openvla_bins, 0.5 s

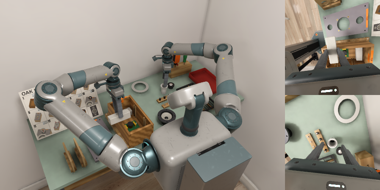R 155 -97 1709, -2 74 67, -1 -67 74, 75. L -128 100 1334, 10 87 49, -48 -39 79, 39. Base. Camera 1990, 2 -74 -68

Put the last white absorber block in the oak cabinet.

129 128 128 128 128 128 149 190 134 141 121 128 124 73 128 128 128
